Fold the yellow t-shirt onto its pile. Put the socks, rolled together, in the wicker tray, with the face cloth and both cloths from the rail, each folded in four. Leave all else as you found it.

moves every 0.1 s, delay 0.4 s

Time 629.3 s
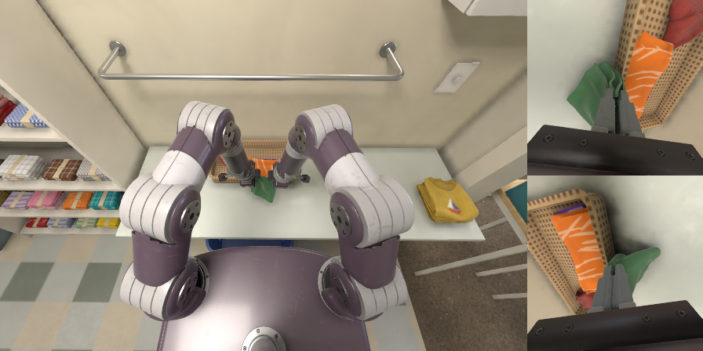C557 R513692368487591538500538408005e529574320 L490692368513591538500461592009e475574322 E500557

R501502521503500500500 L500502521503500500500
R501502521503500500500 L500503521503500500500
R500503520503500500500 L500502521504500500500
R500504520504500500500 L499502521504500500500
R500503521504500500500 L499503521504499500500
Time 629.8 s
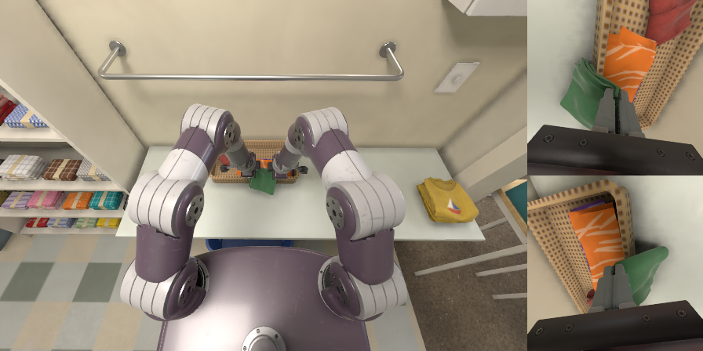C557 R513694380488590542500542409005e529579324 L490693380513590542500458591009e474578326 E500557

R501504521503500500500 L500504521
R501505521503500500500 L500505521503500500500
R501505519503500500500 L500505519504500500500
R500505517503500500500 L500505517
R500505515503500500500 L500505515503500499500
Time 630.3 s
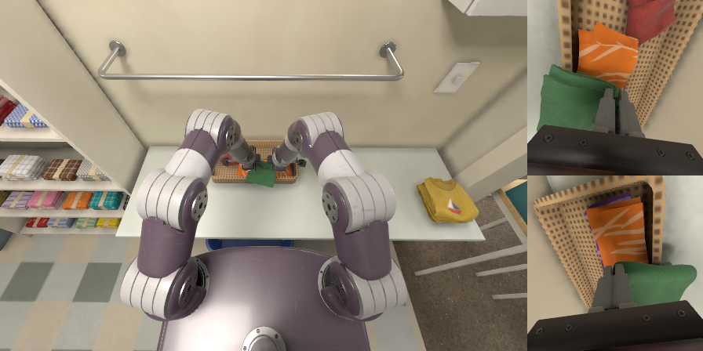C557 R513696391488588546499547412005e530585328 L490696391512588546500453588009e473585329 E500557

R501506513 L500505513503500499500
R500506511502500500500 L500505511503500500500
R500506510503500500500 L500506509
R500506508 L500507508502500500500
R500506507502499500500 L500506507
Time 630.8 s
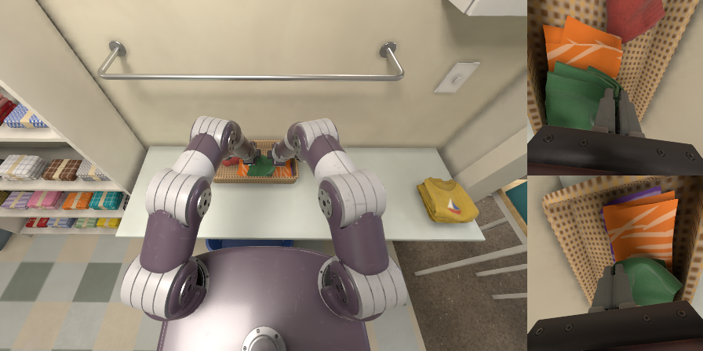C557 R514699401487586550499550414004e531593331 L490700401513586550500450586009e473592333 E500557

R500504503 L500503503502500500500
R500501500501500500500 L500500500
L500499499
hold
hold
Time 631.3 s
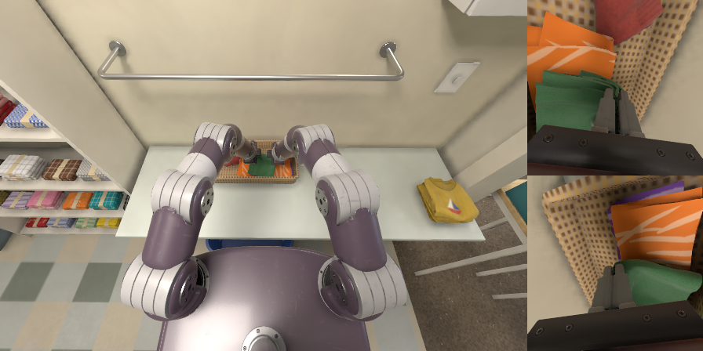C557 R514703406487584552500553415004e531599333 L490703406513585552500448585009e473599334 E500557

R500501503 L500501503
R500503507 L500504506
R500505508 L500505508501500500500
R501505507 L500505507
R501505506501500500500 L500504506
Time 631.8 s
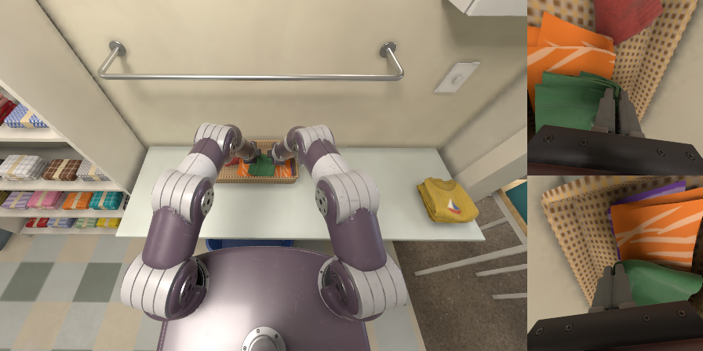C557 R514704406487584553500553415004e531600333 L490704406513584553500447585009e473599335 E500557

R501505506 L500504506
R500504506 L499505505
R500505504 L499505504
R500505503 L500504503
R500503503 L500503503
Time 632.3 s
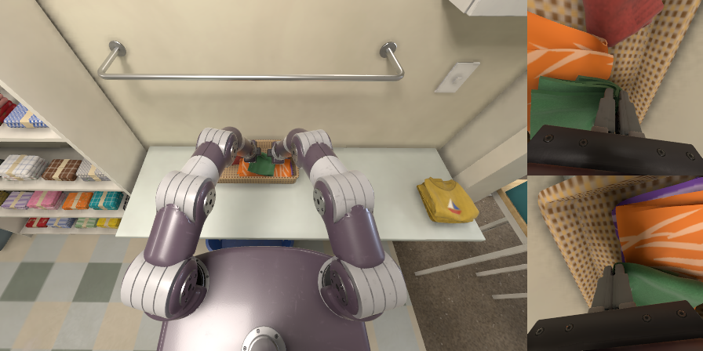C557 R514707410488584553500553415004e531605335 L490707410513584553500447585009e472604336 E500557

R501502501e500505501 L500502502e499510498
R501501501 L500501501
hold
R500500499 L499500499
hold
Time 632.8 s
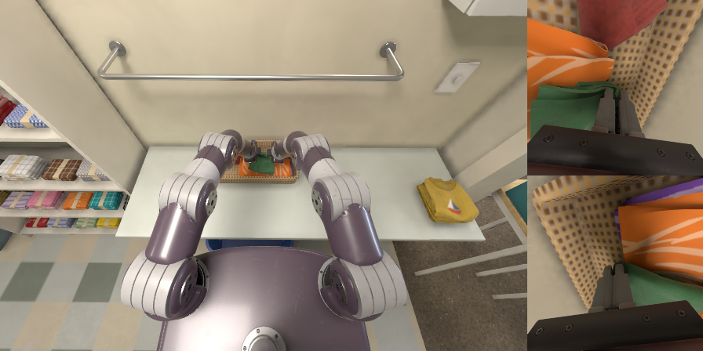C557 R514710413487584553500553415004e531610335 L490710413513584553500447585009e472609336 E500557

hold
R501498501500500499510 L500498501501500500510
R501497503500500499518 L500497502500500500516
R500497503 L500497503
R500496503500500500509 L500497502500500501508
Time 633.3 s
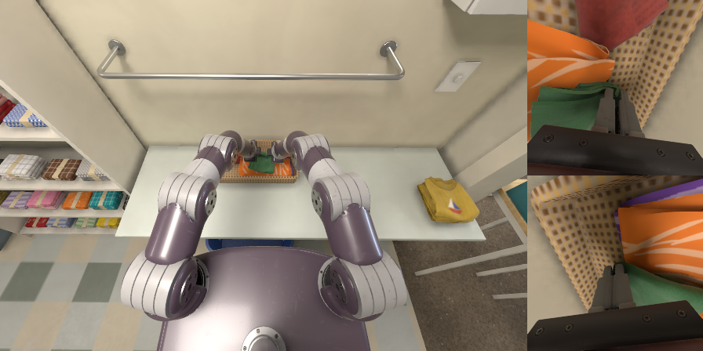C557 R514709413487584553500553415004e531610336 L490709413513584553500447585009e472610336 E500557

R500495504 L500496503
R500496504500500500509 L500497503500500500507
R500496504 L500497503
R500497503 L500497502
L500497501
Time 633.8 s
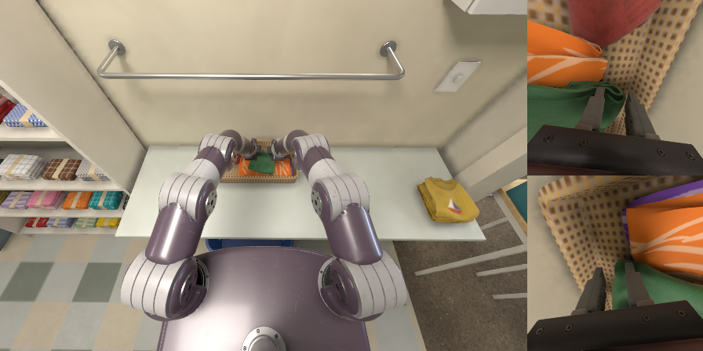C557 R514708415488584553500553415031e531610336 L490708415512584553501447585033e472610336 E500557

hold
hold
R500496499 L500496499
R500492499 L500493499
R501487498 L499488498
R501483496500501500504 L499483497500499500504
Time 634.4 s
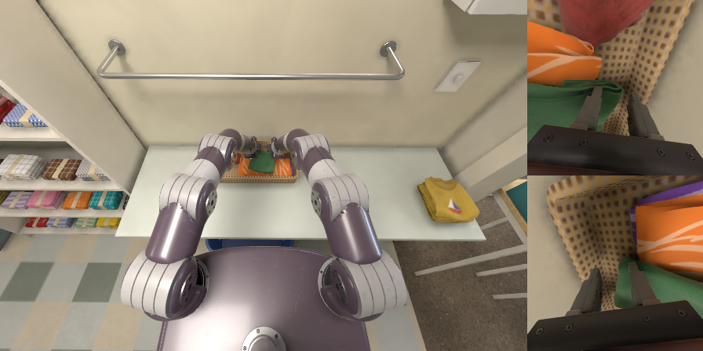C557 R514707417488584552500553415040e532610336 L490707416512584553500447585040e472611336 E500557

R502480494499501500500 L498479494499499501500
R502477492498500499505 L498477492498500501506
R504477488497500499500 L496476489497500501500
R507477484496501499508 L493476485496500501508
R510477478495501499500 L489476479495499501500
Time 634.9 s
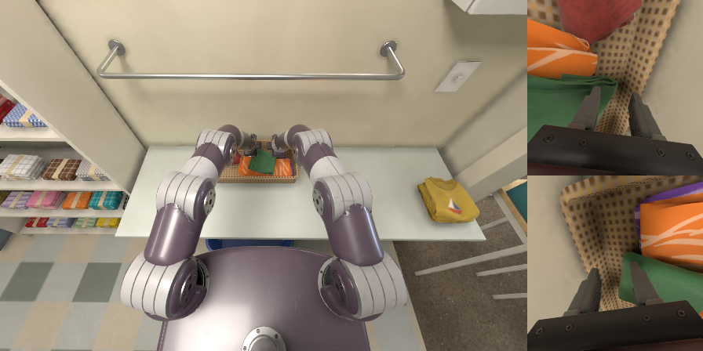C557 R514702416488584553499553415044e532605336 L489702416512584553500447585044e472606336 E500557

R513476473494501498508 L487476474494499502508
R515477469492501498500 L485476470493499502500
R517478467492501498508 L483477468492499502508
R520478465491501498500 L480478465491499503500
R523479463490501497507 L477478464490499503507
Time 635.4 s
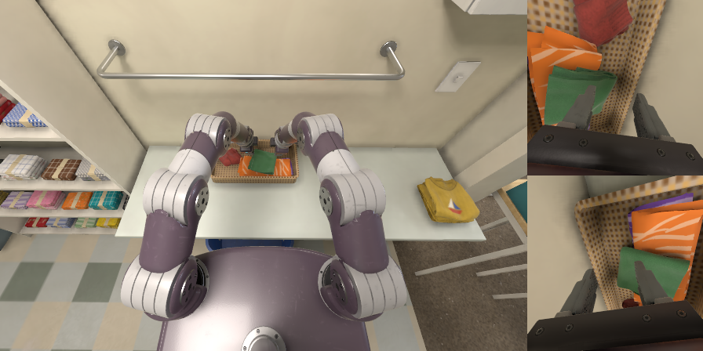C557 R518690408490588547499547412065e533591333 L485690408510587547500452588065e470591333 E500557

R526479460490501497500 L474479460490499503500
R528480458490501497505 L472481458489499503505
R527483457489501497500 L472483458489499503500
R525486459489501497500 L474486460490499502500
R522489463490501498500 L477490463490499502500
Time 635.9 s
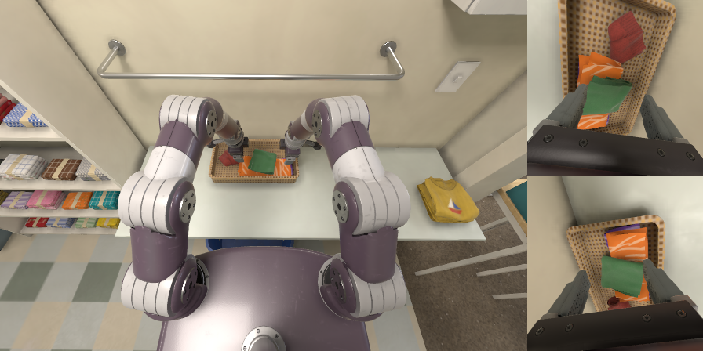C557 R528678391494594534500534406080e538573326 L475678391506594535500465594080e466573326 E500557

R520492465491500498504 L480493465491500502503
R518494466491500498500 L482494466491500502500
R517494467492500499500 L483494467491500501500
R515494469492500499500 L484494469492500501500
R514495470492500499500 L485495470493500501500
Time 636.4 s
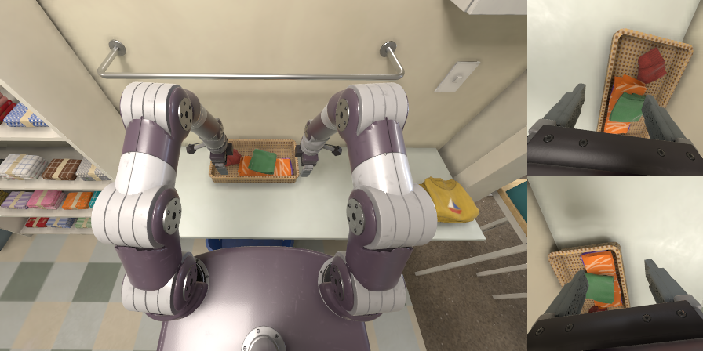C557 R541671370498598518499518402089e544560317 L462671371502598518500482598088e459560317 E500557

R513497471493500500500 L487497472493500501500
R511498475494500500500 L489498475493500500500
R506498484 L494499484495500500500
hold
R500500499499500500500
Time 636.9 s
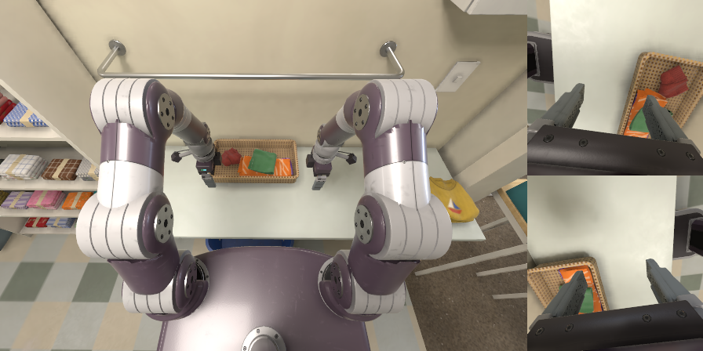C557 R549668354500600505500505400089e548554311 L454668354500600505500495600088e455554311 E500557

hold
L500499499
hold
hold
hold
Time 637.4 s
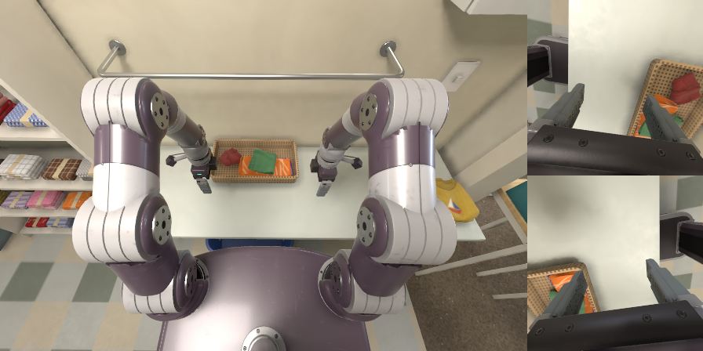C557 R551668349500600500500500400089e550553309 L452668349500600500500500600088e453553310 E500557

hold
hold
hold
hold
hold
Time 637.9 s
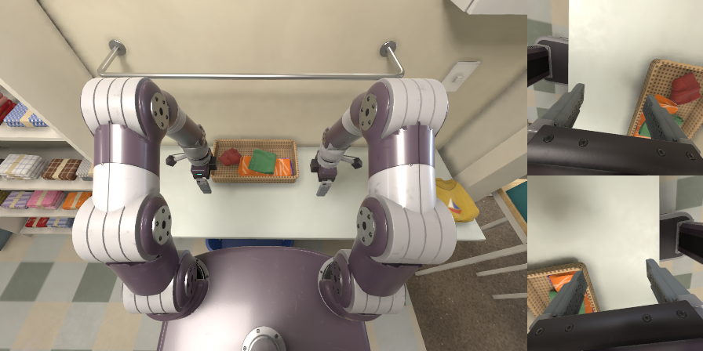C557 R551668349500600500500500400089e550553309 L452668349500600500500500600088e453553310 E500557

hold
hold
hold
hold
hold
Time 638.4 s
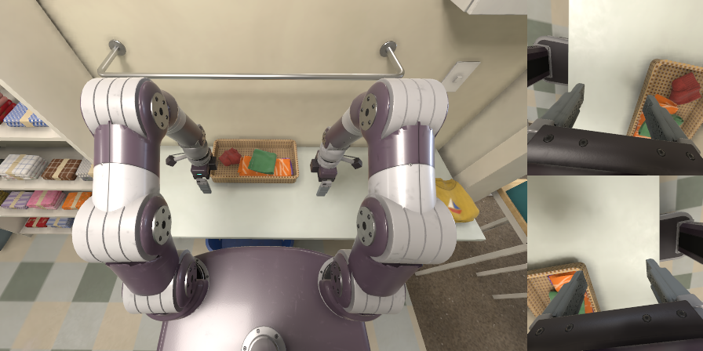C557 R551668349500600500500500400089e550553309 L452668349500600500500500600088e453553310 E500557

done
